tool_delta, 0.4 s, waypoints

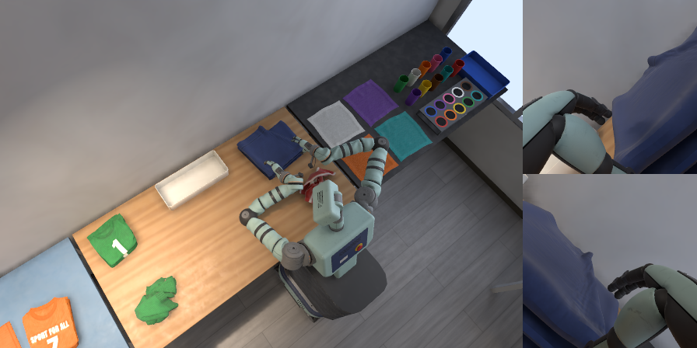R 300 1807 946, -32 89 33, -62 -46 64, 75, tips 13 -5 104, 18 83 105, 3 83 105. L 154 1806 805, -33 88 33, 61 47 -64, 76, tips 13 5 104, 18 -83 105, 3 -83 105. Base. Camera 2662, 5 92 39, 100 -5 0

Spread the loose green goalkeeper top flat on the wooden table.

R504511447517500501501i500501501m500500500 L492487449483502501501t500499500i500500500m500500500 B500500500
